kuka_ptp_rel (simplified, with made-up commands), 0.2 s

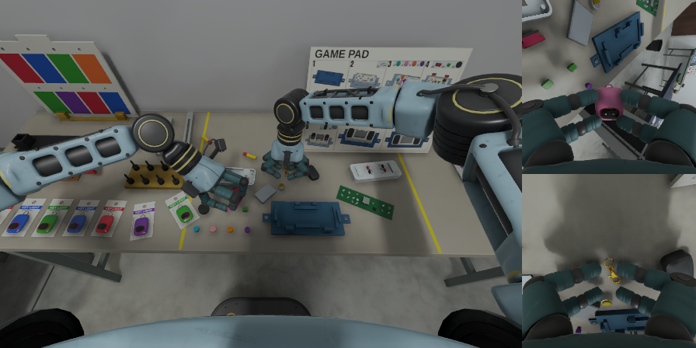R joints 92 15 -117 74 109 -70 150, 484 -66 776, -17 2 -98, -13 -99 0, 16, tips 18 -16 108, 19 16 108, -19 16 109, -19 -16 109. L joints 66 55 -80 118 113 -63 116, 340 49 877, -30 -64 -71, -30 -64 71, 22, tips 18 19 107, 19 -19 107, -19 -17 106, -19 17 106. Torso joints 636. Base. Head 0 56. Camera 124 1 1324, 56 0 -83, 0 -100 0

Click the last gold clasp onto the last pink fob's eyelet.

R: PTP_REL {A1 -0.08, A2 0.03, A3 0.00, A4 -0.16, A5 0.00, A6 -0.02, A7 -0.17}
R: GRIP(15.7)
R: SET_thumb({thumb_x 0.0, thumb_y 1.7, thumb_z 0.6})
R: SET_index({index_x 0.0, index_y -2.5, index_z 1.0})
R: SET_middle({middle_x 0.0, middle_y -3.2, middle_z 0.7})
R: SET_ring({ring_x 0.0, ring_y 2.5, ring_z 0.0})
L: PTP_REL {A1 0.00, A2 -0.05, A3 0.01, A4 -0.10, A5 0.04, A6 -0.04, A7 -0.04}
L: GRIP(7.4)
